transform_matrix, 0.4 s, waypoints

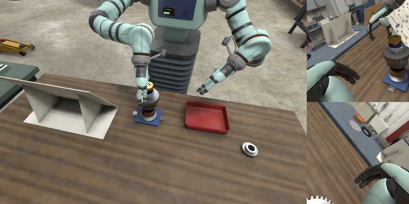R 583 -18 214, -1 0 -100, 98 19 -1, 54, tips 6 7 104, 18 74 106, 4 74 106. L 478 197 230, -16 -39 -91, -93 38 0, 67, tips 13 1 105, 18 -79 105, 3 -80 105. Base. Camera 950 115 625, -63 -17 -76, -27 96 1
right matrix: -0.191 0.981 -0.008 0.583 0.982 0.191 -0.001 -0.018 0.001 -0.008 -1.000 0.214; gripper: 0.054; thumb: 0.006 0.007 0.104; index: 0.018 0.074 0.106; middle: 0.004 0.074 0.106
left matrix: -0.338 -0.927 -0.163 0.478 -0.840 0.375 -0.393 0.197 0.425 0.004 -0.905 0.230; gripper: 0.067; thumb: 0.013 0.001 0.105; index: 0.018 -0.079 0.105; middle: 0.003 -0.080 0.105
base: 0.000 0.000 0.000

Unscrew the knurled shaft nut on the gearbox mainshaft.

right matrix: -0.096 0.995 0.003 0.550 0.995 0.096 -0.005 -0.002 -0.006 0.003 -1.000 0.214; gripper: 0.056; thumb: 0.016 0.004 0.104
left matrix: -0.339 -0.927 -0.162 0.477 -0.839 0.375 -0.394 0.199 0.426 0.002 -0.905 0.230; gripper: 0.068; thumb: 0.013 0.002 0.105; index: 0.018 -0.080 0.106; middle: 0.004 -0.080 0.105
base: 0.000 0.000 0.001
